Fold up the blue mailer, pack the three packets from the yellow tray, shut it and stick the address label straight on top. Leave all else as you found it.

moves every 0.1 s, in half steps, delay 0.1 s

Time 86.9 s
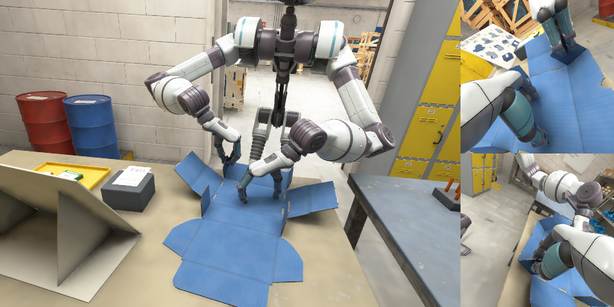C526 R501607452504599511596499473000t522550653i531566654m506567654e420563546 L532621418500600499598500518087t519499652i530392654m505391654e651589478

R487504457540500490500
R487508457538500489500
R486512458538500489500
R488516459540500490500
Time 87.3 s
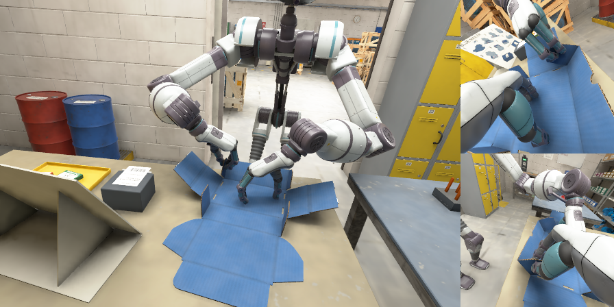C526 R499607446512592537596499473000t522550653i532566654m506568654e428564532 L532621418500600499598500518087t519499652i530391654m505391654e651589478

R488520459539500492500
R488524459537500491500
R487528461537500491500
R488530464533500493500e556496435
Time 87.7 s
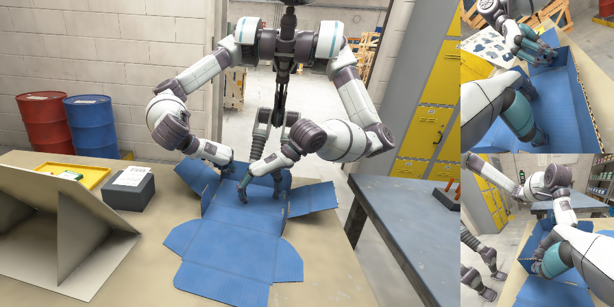C526 R498609440518577561596499473000t523550653i532566654m506568655e440565518 L532621418500600499598500518087t519499652i530391654m505391654e651589478

R493524476521500495500
R495516488
hold
hold
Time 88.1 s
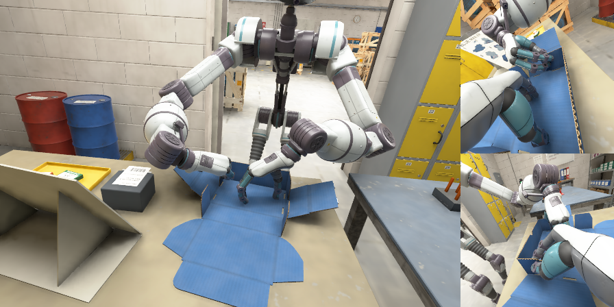C526 R497610437520570568596499473000t523550653i532566654m506568655e445564512 L532621418500600499598500518087t519499652i530391654m505391654e651589478

hold
Rt501519492i498487494m500492496
Rt500505499i499497499m500498499
R497510496499500502500t500499500i500501500m500501500
hold
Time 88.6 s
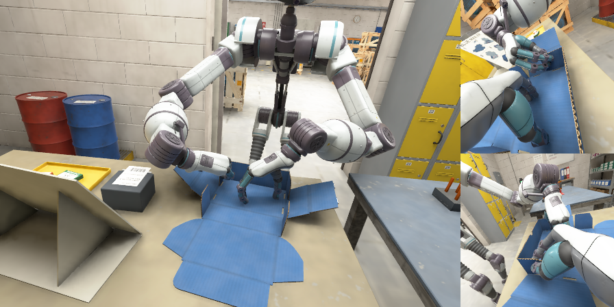C526 R497610437520570568596499473000t523548653i531567654m506568655e445564512 L532621418500600499598500518087t519499652i530391654m505391654e651589478

Ri500501500m500501500
Rt500500499i500501500m500501500
Rt500497500i500503500m500504500
Rt499492500i500508500m500507500
